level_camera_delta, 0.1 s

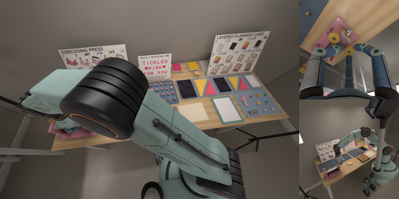R -361 558 149, 0 100 -1, 42 -1 -91, 31, tips 0 -23 146, 20 12 146, -21 12 147. Base. Camera 694, 0 88 48, 100 0 0

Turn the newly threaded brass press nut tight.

R500503500500468500501t500500500i500500500m500500500
